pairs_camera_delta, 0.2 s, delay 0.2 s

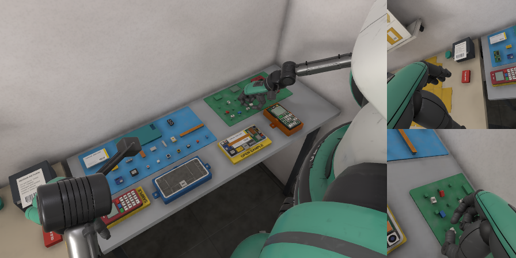R 222 -83 1093, 3 66 75, -87 -35 34, 4, tips 17 34 106, 18 61 107, 6 44 74, -10 40 66, -22 39 59. L -202 156 500, 4 66 75, 83 40 -39, 96, tips 15 12 123, 21 -106 124, 4 -106 125, -12 -107 122, -28 -104 102. Base. Camera 812, -3 -66 -75

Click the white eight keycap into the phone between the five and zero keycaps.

R: position x=-22 y=-2 z=+16 rotation rx=+1.1 ry=+15.7 rz=+17.6 grip=-1 thumb thumb_x=+0 thumb_y=+1 thumb_z=+0 index index_x=+0 index_y=+0 index_z=+0 middle middle_x=+0 middle_y=+0 middle_z=+0 ring ring_x=-1 ring_y=-1 ring_z=+0 little little_x=+0 little_y=+0 little_z=-1 | L: position x=+0 y=+0 z=+0 | base forward=+0 left=+0 turn_left=+0.0
